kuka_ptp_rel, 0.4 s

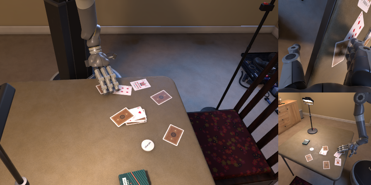R joints 45 83 3 121 8 -66 5, 403 -237 677, 51 -23 -83, 75 -35 56, 152, tips 0 -93 176, 30 92 178, 0 91 178, -30 91 178. Torso joints 884. Camera 965 -849 1479, -36 61 -71, 81 58 9

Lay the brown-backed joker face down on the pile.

PTP_REL {A1 0.21, A2 0.56, A3 -0.09, A4 -0.01, A5 0.01, A6 -0.63, A7 0.06}
